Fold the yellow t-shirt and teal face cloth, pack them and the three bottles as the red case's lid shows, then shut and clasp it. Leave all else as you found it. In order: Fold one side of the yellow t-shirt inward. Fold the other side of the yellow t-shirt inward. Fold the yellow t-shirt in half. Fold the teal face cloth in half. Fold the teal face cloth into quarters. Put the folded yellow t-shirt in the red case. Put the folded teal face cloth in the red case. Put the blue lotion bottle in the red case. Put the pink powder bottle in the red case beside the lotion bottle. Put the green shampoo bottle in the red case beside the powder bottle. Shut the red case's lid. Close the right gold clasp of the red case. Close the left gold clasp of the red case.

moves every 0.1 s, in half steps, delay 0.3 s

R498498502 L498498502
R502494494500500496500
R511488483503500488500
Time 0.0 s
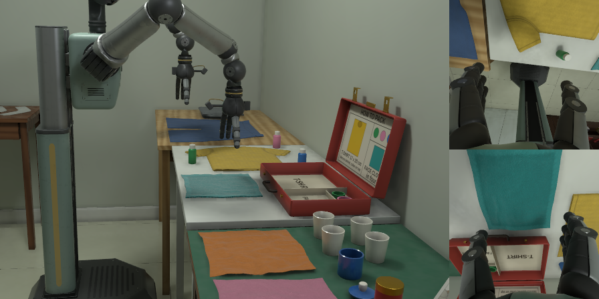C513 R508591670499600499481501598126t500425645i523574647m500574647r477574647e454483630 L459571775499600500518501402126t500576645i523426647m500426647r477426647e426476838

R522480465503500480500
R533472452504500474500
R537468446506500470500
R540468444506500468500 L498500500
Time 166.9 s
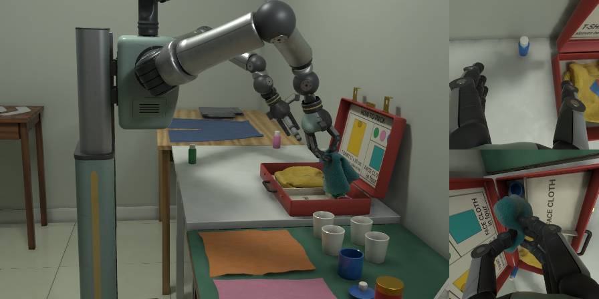C513 R578592621532594506407533487010t500479644i523499646m500506648r477497645e527494555 L571597731557582501501500400126t500576645i523426646m500426647r477426647e479508777

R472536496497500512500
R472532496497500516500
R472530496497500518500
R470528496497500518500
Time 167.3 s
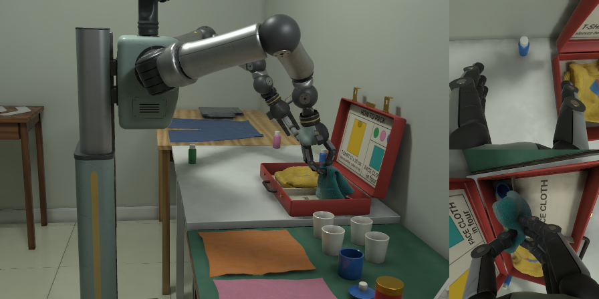C513 R575602621527596505405527486010t500479644i523499646m500506648r477497645e530502555 L571597731557582501501500400126t500576645i523426646m500426647r477426647e479508777

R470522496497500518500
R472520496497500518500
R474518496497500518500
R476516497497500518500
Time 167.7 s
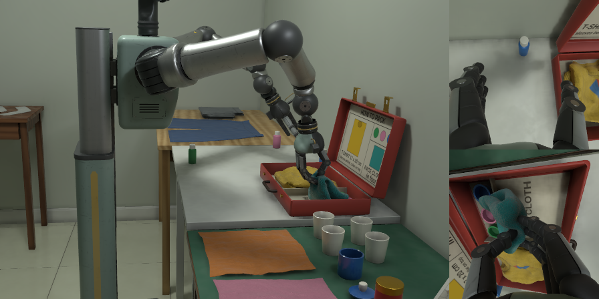C513 R569609620515599503402515486010t500479644i523499646m500507648r477497645e532505557 L571597731557582501501500400126t500576645i523426646m500426647r477426647e479508777

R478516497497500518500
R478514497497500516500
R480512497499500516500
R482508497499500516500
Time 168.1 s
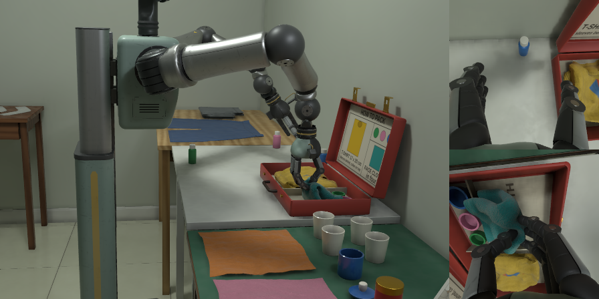C513 R562614619499600500401499486009t500480644i523499646m500507648r477497645e535508561 L571597731557582501501500400126t500576645i523426646m500426647r477426647e479508777

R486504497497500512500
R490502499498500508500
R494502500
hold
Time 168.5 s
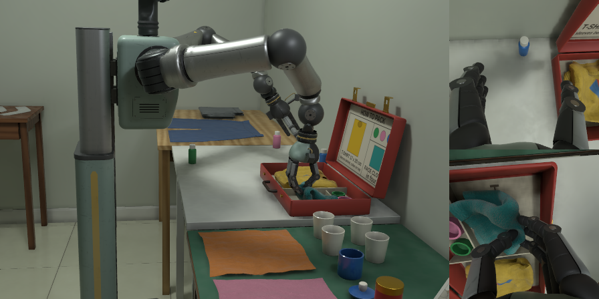C513 R559617619489599499402489486009t500480644i523499646m500507648r477497645e536509562 L571597731557582501501500400126t500576645i523426646m500426647r477426647e479508777

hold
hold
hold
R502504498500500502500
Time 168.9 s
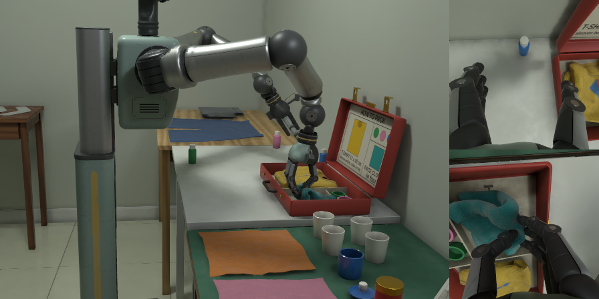C513 R558617619485599497402485486009t500480644i523499646m500507648r477497645e536510563 L571597731557582501501500400126t500576645i523426646m500426647r477426647e479508777

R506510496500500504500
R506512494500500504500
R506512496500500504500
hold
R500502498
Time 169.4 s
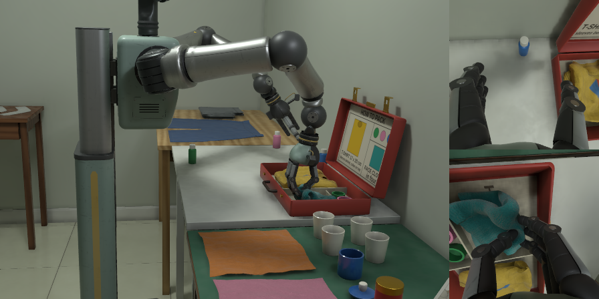C513 R559619618484599497402483486009t500480644i523499646m500507648r477497645e537511565 L571597731557582501501500400126t500576645i523426646m500426647r477426647e479508777

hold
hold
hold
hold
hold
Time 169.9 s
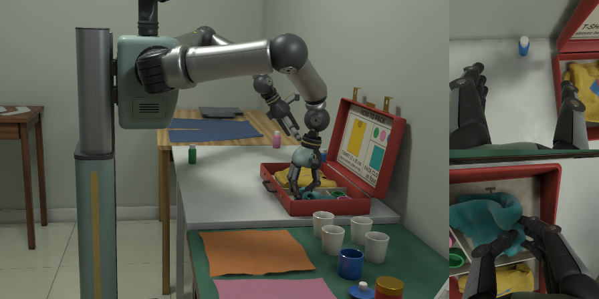C513 R559620618482598497403482486009t500480644i523499646m500507648r477497645e537512565 L571597731557582501501500400126t500576645i523426646m500426647r477426647e479508777

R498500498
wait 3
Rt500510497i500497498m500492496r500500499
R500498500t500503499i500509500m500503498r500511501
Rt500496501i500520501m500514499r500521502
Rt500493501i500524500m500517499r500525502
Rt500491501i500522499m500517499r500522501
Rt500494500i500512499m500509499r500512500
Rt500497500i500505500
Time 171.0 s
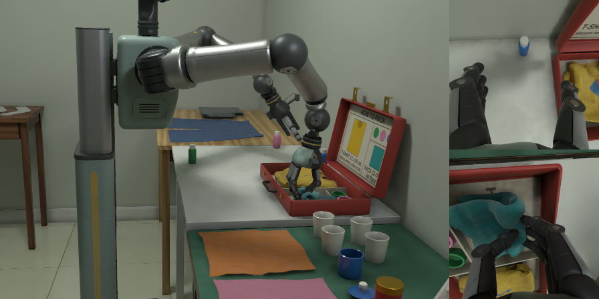C513 R560620618482598497403482486013t500481644i523507647m500511647r477505646e537512565 L571597731557582501501500400126t500576645i523426646m500426647r477426647e479508777

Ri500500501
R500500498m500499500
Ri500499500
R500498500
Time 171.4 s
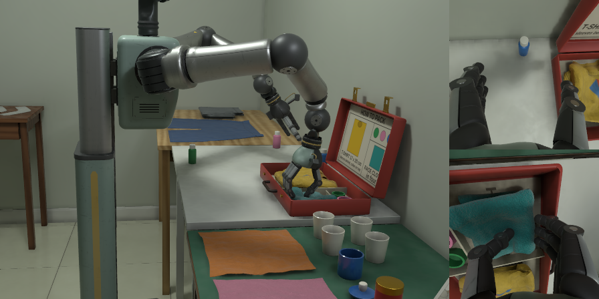C513 R560620618482598497403482486035t500473645i523526646m500526646r477525647e537512565 L571597731557582501501500400126t500576645i523426646m500426647r477426647e479508777

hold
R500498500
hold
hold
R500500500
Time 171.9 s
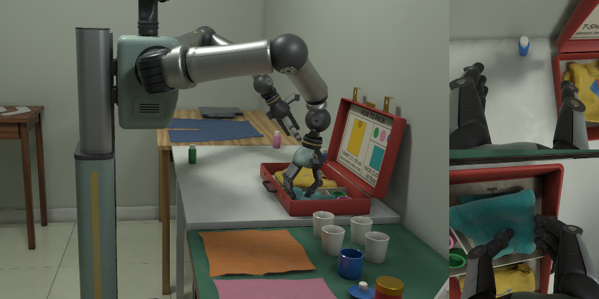C513 R560620618482598497403482486034t500473645i523525647m500525646r477525647e537512566 L571597731557582501501500400126t500576645i523426646m500426647r477426647e479508777

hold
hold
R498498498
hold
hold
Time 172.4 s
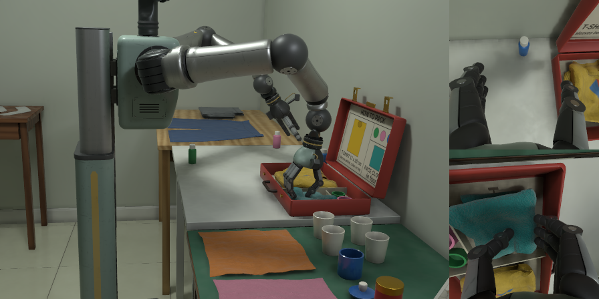C513 R561621618482598497403482486034t500473645i523525647m500525646r477525647e537512566 L571597731557582501501500400126t500576645i523426646m500426647r477426647e479508777

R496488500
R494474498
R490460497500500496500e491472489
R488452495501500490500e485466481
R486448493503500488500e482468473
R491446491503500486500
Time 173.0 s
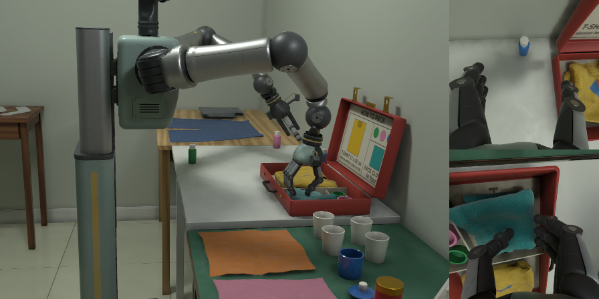C513 R560617618483598497403482486034t500473645i523525647m500525646r477525647e537511565 L571597731557582501501500400126t500576645i523426646m500426647r477426647e479508777

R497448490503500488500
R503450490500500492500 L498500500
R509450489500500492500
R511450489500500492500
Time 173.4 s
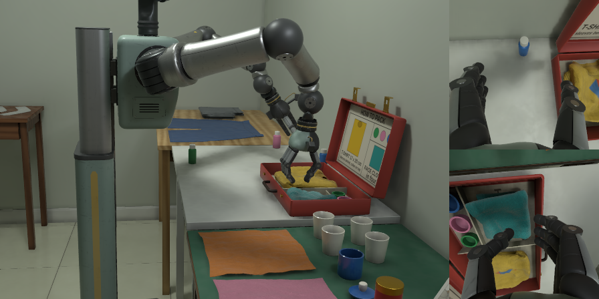C513 R558605616493600499401493486034t500473645i523525647m500525646r477525647e531502557 L571597731557582501501500400126t500576645i523426646m500426647r477426647e479508777

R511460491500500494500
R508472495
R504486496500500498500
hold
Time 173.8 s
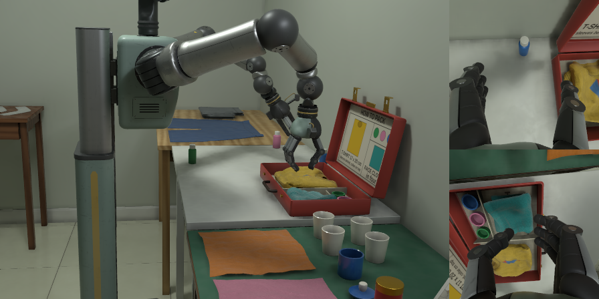C513 R561596614498600500401498486034t500473645i523525647m500525646r477525647e529498554 L571597731557582501501500400126t500576645i523426646m500426647r477426647e479508777

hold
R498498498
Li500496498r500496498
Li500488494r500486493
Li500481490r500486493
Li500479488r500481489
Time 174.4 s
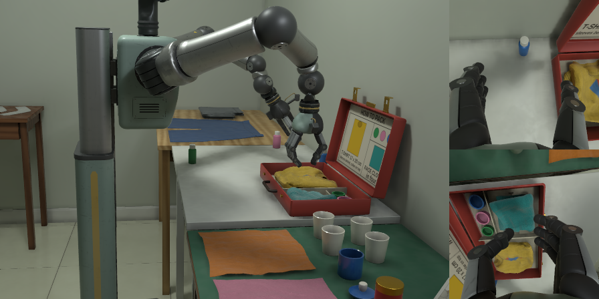C513 R562593614499600500401499486034t500473645i523525647m500525646r477525647e527497553 L571597731557582501501500400126t500576645i523425646m500426647r477425646e479508777

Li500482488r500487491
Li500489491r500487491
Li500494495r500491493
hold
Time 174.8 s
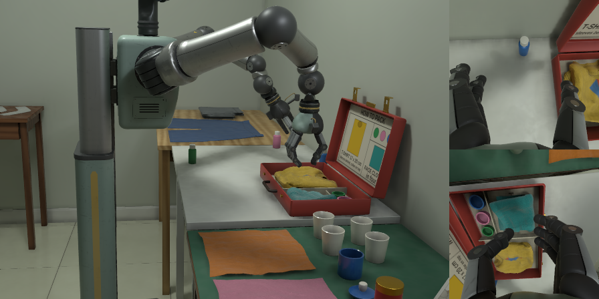C513 R562593614499600500401499486034t500473645i523525647m500525646r477525647e527497553 L571597731557582501501500400126t500576645i523406636m500426647r477409638e479508777

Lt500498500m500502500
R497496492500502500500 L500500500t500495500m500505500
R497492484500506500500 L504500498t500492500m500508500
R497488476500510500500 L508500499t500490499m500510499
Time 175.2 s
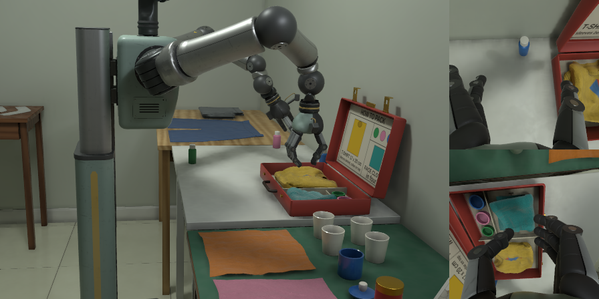C513 R562593614499600500401499486034t500473645i523525647m500525646r477525647e527497553 L571597731557582501501500400126t500575645i523397629m500426647r477397629e479508777

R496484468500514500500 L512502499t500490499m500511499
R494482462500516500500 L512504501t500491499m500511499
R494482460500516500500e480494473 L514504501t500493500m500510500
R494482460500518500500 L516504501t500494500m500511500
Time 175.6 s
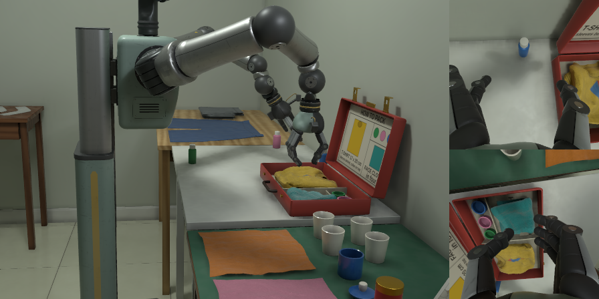C513 R562591609499600500400499493034t500473645i523525647m500525646r477525647e525497549 L573598731557582501501500400109t500565645i523397629m500438647r477397629e480508776

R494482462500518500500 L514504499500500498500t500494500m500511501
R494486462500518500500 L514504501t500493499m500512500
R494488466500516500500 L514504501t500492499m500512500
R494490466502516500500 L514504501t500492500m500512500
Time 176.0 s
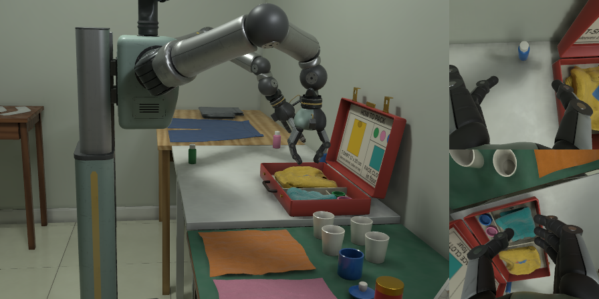C513 R561588601499600500400499505034t500473645i523525647m500525646r477525647e521496543 L576599731557582501501500400092t500558645i523397629m500449646r477397629e482509775

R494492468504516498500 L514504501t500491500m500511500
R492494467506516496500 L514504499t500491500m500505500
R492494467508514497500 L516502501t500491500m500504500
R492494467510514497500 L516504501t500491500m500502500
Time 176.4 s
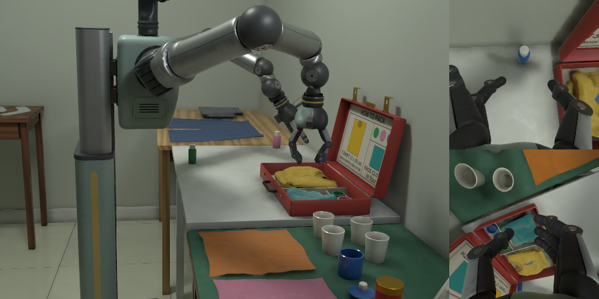C513 R560586593499600502401499517034t500473645i523525647m500525646r477525647e517497537 L580601731558582501501500400070t500550645i523397629m500462647r477397629e484510774

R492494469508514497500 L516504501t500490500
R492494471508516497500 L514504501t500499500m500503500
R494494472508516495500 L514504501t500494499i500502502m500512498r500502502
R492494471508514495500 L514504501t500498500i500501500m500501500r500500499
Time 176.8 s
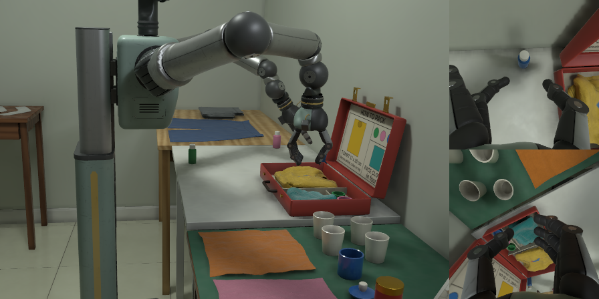C513 R559585587502600508404500528034t500473645i523525647m500525646r477525647e510501528 L584602731558582501501500400056t500541645i523397629m500467647r477397629e486511772

R492494471510514497500 L514504501500500498500t500498500
R492496473510514497500 L514504501t500497500i500499499m500494501
R492498475508514497500 L516504503i500496496r500496496
R491496477508514497500 L516502501i500496496r500496496
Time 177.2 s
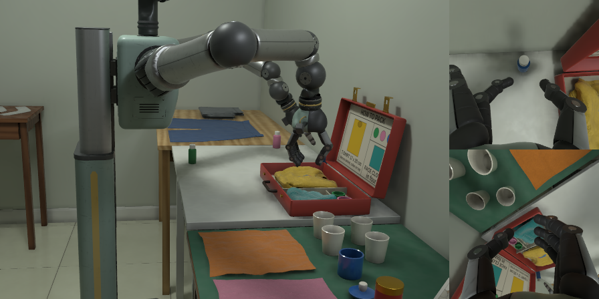C513 R558584580507599514408501539034t500473645i523525647m500525646r477525647e502506520 L587603732558582501501500400045t500536645i523399631m500473646r477399631e489512770

R491496479508514497500 L514504501i500496496r500496496
R491496481508514497500 L512504501i500497498r500496496
R491498483506512496500 L512504503i500498498r500496496
R491498487506510496500 L508502502i500497497r500496496
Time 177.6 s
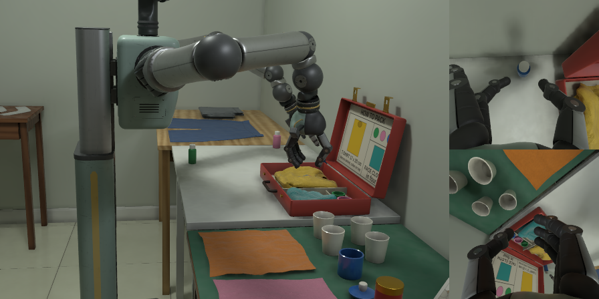C513 R557583575511597520413500548034t500473645i523525647m500525646r477525647e494513514 L591604732558581501501500400048t500534645i523400632m500468647r477401632e491513769

R493498492504506498500 L506500502
hold
hold
hold
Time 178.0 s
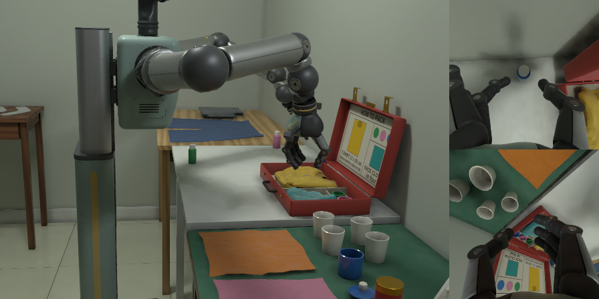C513 R556583572516596524417499556034t500473645i523525647m500525646r477525647e488518510 L594605732558581501501500400048t500534645i523398630m500468647r477401632e493514767

Lr500496496
hold
R496498502
L498498502r500496496
hold
R498496502
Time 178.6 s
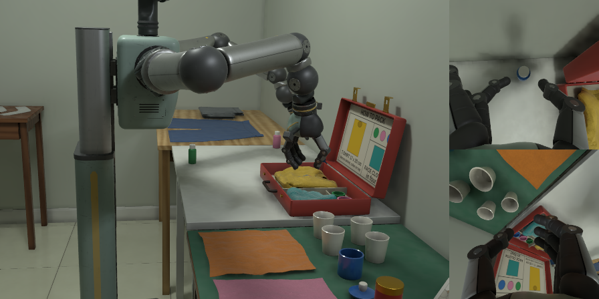C513 R556583571515596524417499556034t500473645i523525647m500525646r477525647e487519510 L594605732558581501501500400048t500534645i523397629m500468647r477401633e493514767

Lr500496496
R498498502
L500502502
L506508502r500496496
L510516501
L514520501
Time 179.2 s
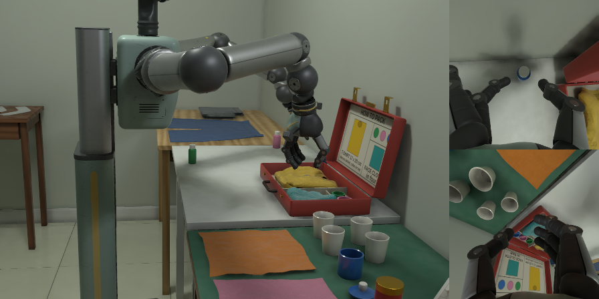C513 R556583572515596524417499556034t500473645i523525647m500525646r477525647e487519510 L594605732558581501501500400048t500534645i523397629m500468647r477402633e493514767

L516522501
L516520501r500496496
L512518501
L506512502
